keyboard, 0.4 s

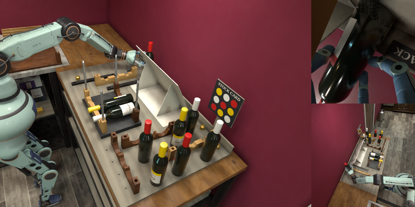R 32 766 1327, 98 18 0, 0 0 100, 51, tips 0 -62 147, 16 10 147, -16 10 147. Base. Camera 868, 7 65 76, 99 -11 0

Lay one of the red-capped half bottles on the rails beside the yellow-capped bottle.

> w1 x24 thumb 0 27 -2 index -18 -11 -12 middle 20 -12 -13
